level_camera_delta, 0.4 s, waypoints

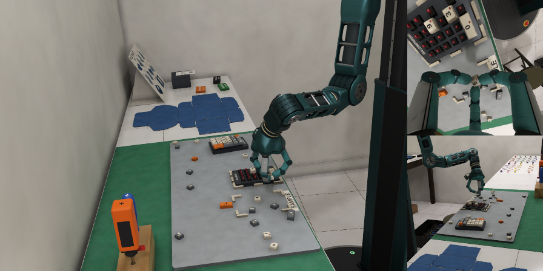R 139 597 1033, 0 100 -1, 64 -1 -77, 17, tips 0 -17 136, 14 8 136, -15 9 137. Base. Camera 663, -4 39 92, 100 9 0

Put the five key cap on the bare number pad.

R483505585502509500485t500505497i493496495m507496495
